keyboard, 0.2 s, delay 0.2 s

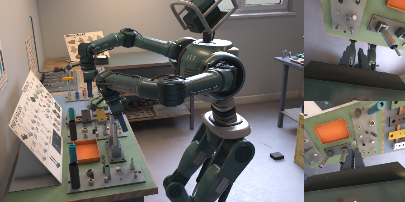R -301 474 1498, -1 100 1, -22 -1 97, 5. L -125 529 1230, 27 96 7, -23 0 97, 22. Base. Camera 1498, -1 33 95, 100 3 0

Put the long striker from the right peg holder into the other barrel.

R> d31 r24 s19 x5 L> d14 f30 s28 i1 l4
